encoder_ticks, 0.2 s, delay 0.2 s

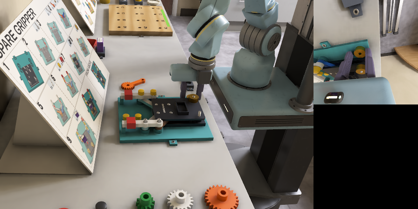R joints -30 22 20 118 -24 48 -46, 353 305 878, 0 0 -100, -100 -1 0, 32. Torso joints 416. Camera 583 1030 1337, -14 -82 -55, -99 12 7
1703,2302,2273,3393,1774,2592,1530,32,416

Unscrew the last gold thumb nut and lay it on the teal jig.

1712,2259,2283,3362,1778,2675,1500,32,416
